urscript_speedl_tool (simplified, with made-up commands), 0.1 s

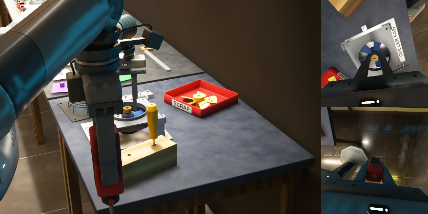R -96 420 685, 1 100 0, 23 0 -97, 42. L -127 688 1483, 0 100 0, -99 0 -10, 36. Base. Camera 777, -1 42 91, 100 3 0

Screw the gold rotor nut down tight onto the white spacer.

right: speedl(in_tool([0.000, 0.000, 0.000, 0.00, 0.00, 0.00]), a=5)
right: rq_move(193)
left: speedl(in_tool([0.000, 0.000, 0.000, 0.00, -0.01, -1.99]), a=5)
left: rq_move(183)
set_base([0.000, 0.000, 0.00])
